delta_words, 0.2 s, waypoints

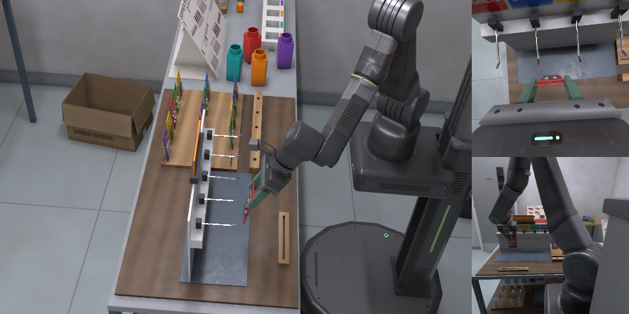R 96 1167 1120, -46 89 3, 6 0 100, 54. Base. Camera 1375, 3 68 73, 100 -4 0

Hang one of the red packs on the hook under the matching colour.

R left 2 up 5 near 29 tipleft 2 close 5 B500500500
